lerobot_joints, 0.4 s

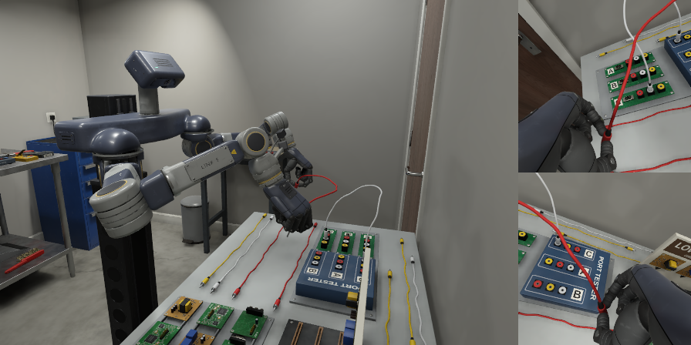R joints 44 92 -70 88 75 -86 60, 559 -181 161, -12 25 -96, 96 -22 -18, 0, tips 17 34 108, 19 55 109, 7 44 64, -10 42 57, -20 38 54. L joints 52 92 -69 106 76 -89 70, 486 175 157, -11 -24 -97, -96 -22 16, 1, tips 18 -34 108, 19 -55 108, 6 -44 63, -10 -43 56, -20 -38 54. Torso joints 501. Base. Camera 742 -922 508, -33 91 -26, 94 34 0
{"right_j1.pos": 44.5, "right_j2.pos": 92.3, "right_j3.pos": -70.1, "right_j4.pos": 88.4, "right_j5.pos": 74.8, "right_j6.pos": -86.0, "right_j7.pos": 60.1, "right_grip.pos": 0, "right_thumb_x.pos": 16.9, "right_thumb_y.pos": 34.2, "right_thumb_z.pos": 107.6, "right_index_x.pos": 18.9, "right_index_y.pos": 55.4, "right_index_z.pos": 108.8, "right_middle_x.pos": 6.7, "right_middle_y.pos": 43.6, "right_middle_z.pos": 63.9, "right_ring_x.pos": -9.5, "right_ring_y.pos": 41.5, "right_ring_z.pos": 57.0, "right_little_x.pos": -20.3, "right_little_y.pos": 37.9, "right_little_z.pos": 54.2, "left_j1.pos": 52.3, "left_j2.pos": 92.1, "left_j3.pos": -68.8, "left_j4.pos": 106.1, "left_j5.pos": 76.2, "left_j6.pos": -89.2, "left_j7.pos": 69.5, "left_grip.pos": 1, "left_thumb_x.pos": 17.5, "left_thumb_y.pos": -33.7, "left_thumb_z.pos": 108.3, "left_index_x.pos": 18.8, "left_index_y.pos": -55.0, "left_index_z.pos": 108.0, "left_middle_x.pos": 6.0, "left_middle_y.pos": -44.4, "left_middle_z.pos": 63.2, "left_ring_x.pos": -9.9, "left_ring_y.pos": -43.2, "left_ring_z.pos": 56.5, "left_little_x.pos": -20.3, "left_little_y.pos": -38.0, "left_little_z.pos": 53.8, "t1.pos": 500.6, "forward.pos": 0.0, "left.pos": 0.0, "turn_left.pos": 0.0}

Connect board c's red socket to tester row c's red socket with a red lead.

{"right_j1.pos": 38.0, "right_j2.pos": 84.6, "right_j3.pos": -64.8, "right_j4.pos": 68.3, "right_j5.pos": 79.1, "right_j6.pos": -69.8, "right_j7.pos": 39.8, "right_grip.pos": 0, "right_thumb_x.pos": 21.1, "right_thumb_y.pos": 60.4, "right_thumb_z.pos": 87.4, "right_index_x.pos": 24.9, "right_index_y.pos": 28.5, "right_index_z.pos": 85.4, "right_middle_x.pos": 6.7, "right_middle_y.pos": 43.6, "right_middle_z.pos": 63.8, "right_ring_x.pos": -9.7, "right_ring_y.pos": 41.7, "right_ring_z.pos": 56.4, "right_little_x.pos": -19.6, "right_little_y.pos": 37.8, "right_little_z.pos": 54.5, "left_j1.pos": 51.6, "left_j2.pos": 80.2, "left_j3.pos": -66.3, "left_j4.pos": 97.0, "left_j5.pos": 75.3, "left_j6.pos": -73.8, "left_j7.pos": 54.6, "left_grip.pos": 0, "left_thumb_x.pos": 21.1, "left_thumb_y.pos": -60.2, "left_thumb_z.pos": 86.0, "left_index_x.pos": 25.2, "left_index_y.pos": -29.5, "left_index_z.pos": 86.3, "left_middle_x.pos": 6.0, "left_middle_y.pos": -44.0, "left_middle_z.pos": 63.2, "left_ring_x.pos": -10.2, "left_ring_y.pos": -42.7, "left_ring_z.pos": 55.8, "left_little_x.pos": -20.0, "left_little_y.pos": -38.8, "left_little_z.pos": 53.7, "t1.pos": 496.4, "forward.pos": 0.0, "left.pos": 0.0, "turn_left.pos": 0.0}
